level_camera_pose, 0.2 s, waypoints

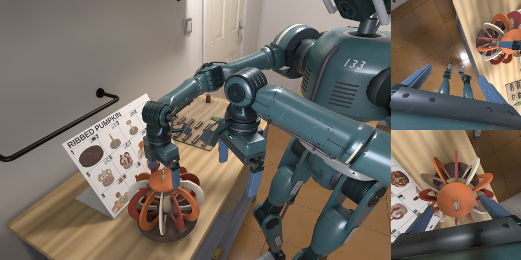R -101 528 574, 1 100 0, 67 0 -74, 110. L 90 393 427, 0 100 0, -41 0 91, 110. Base. Camera 719, 0 54 84, 100 1 0
R475632393501600500567500426110 L522598357500600500459500591110 B500500500

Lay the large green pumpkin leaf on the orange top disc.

R475625393501600500567500426110
